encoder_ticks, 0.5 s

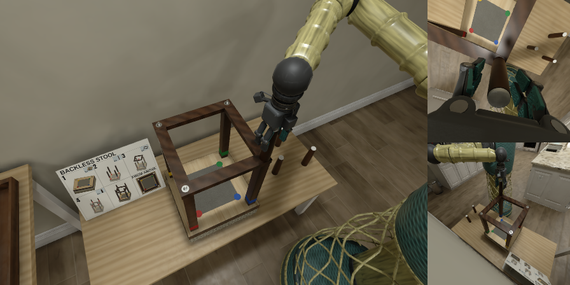R joints 108 65 78 132 98 88 120, 542 -255 611, 1 0 -100, -81 -59 0, 64. Torso joints 736. Base. Camera 688 198 1181, 4 -59 -80, -100 -8 1
3273,2788,2937,3549,3162,3051,3411,64,736,0,0,2048

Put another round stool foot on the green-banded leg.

3305,2785,2950,3541,3201,3074,3407,64,736,0,0,2048
